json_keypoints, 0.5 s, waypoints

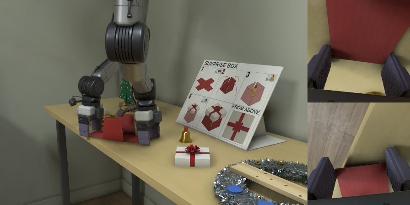R 256 -113 16, 7 -4 -100, -35 -94 1, 73. L 22 -19 16, -8 3 -100, -36 -93 0, 74. Base. Camera -49 1082 368, 5 -98 -20, -100 -5 -1
{"right": {"points": [247.4, -107.8, 135.5, 272.6, -68.8, 15.4, 240.2, -156.3, 16.4]}, "left": {"points": [31.2, -22.8, 136.0, 5.0, -62.6, 16.3, 39.1, 24.8, 16.5]}, "base": [0.0, 0.0, 0.000]}

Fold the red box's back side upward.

{"right": {"points": [233.7, -102.8, 173.3, 255.0, -63.7, 53.1, 223.1, -148.0, 53.9]}, "left": {"points": [45.2, -28.6, 174.1, 23.5, -67.9, 54.1, 55.7, 16.0, 54.5]}, "base": [0.0, 0.1, 0.000]}
